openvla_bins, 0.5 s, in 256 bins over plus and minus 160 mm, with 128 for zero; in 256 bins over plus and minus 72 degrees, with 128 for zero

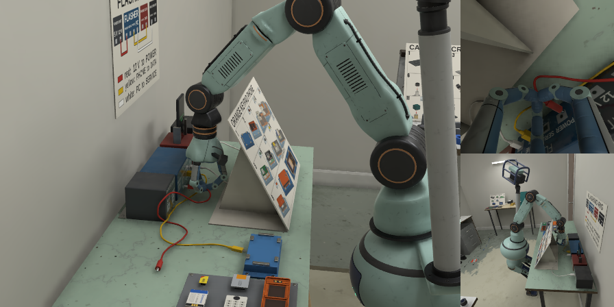R -65 95 1538, -1 93 36, -100 0 -3, 0, tips 0 -5 132, 8 4 130, -5 3 132. Base. Camera 1472, 2 -93 -36

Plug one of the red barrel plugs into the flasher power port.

128 128 128 128 128 128 18 128 128 128 128 128 128 128 128 128 128 128 128
